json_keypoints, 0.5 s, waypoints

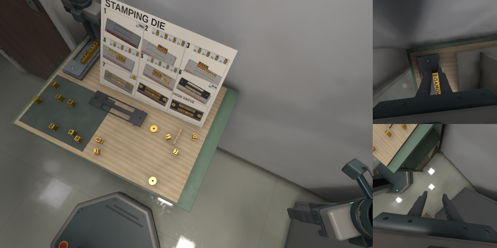R 511 -475 205, 0 1 -100, 61 -79 0, 50. L 762 358 56, 0 0 -100, 6 -100 0, 21. Base. Camera 381 -155 717, 35 7 -94, 46 -88 10
{"right": {"points": [510.6, -476.1, 325.3, 489.4, -447.6, 205.5, 532.4, -502.8, 205.2]}, "left": {"points": [762.5, 357.4, 176.2, 763.3, 337.3, 56.2, 761.0, 378.2, 56.3]}, "base": [0.0, 0.0, 0.000]}

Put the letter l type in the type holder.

{"right": {"points": [510.5, -476.0, 325.4, 489.3, -447.5, 205.6, 532.3, -502.7, 205.3]}, "left": {"points": [757.2, 357.7, 195.9, 758.0, 335.0, 75.8, 755.4, 380.9, 75.9]}}
